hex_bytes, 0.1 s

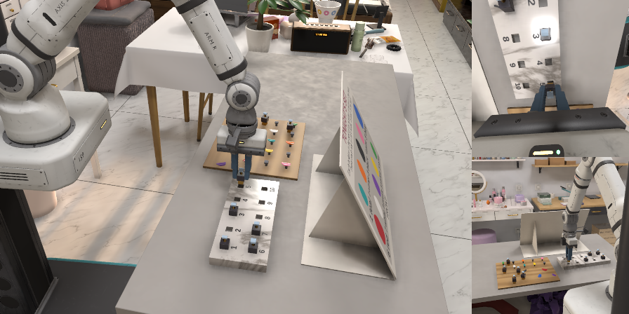R 22 635 840, 0 100 0, -99 0 17, 18. Base. Camera 699, 1 57 82, 100 -1 0

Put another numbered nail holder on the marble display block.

8017FF820800800800E16800800800
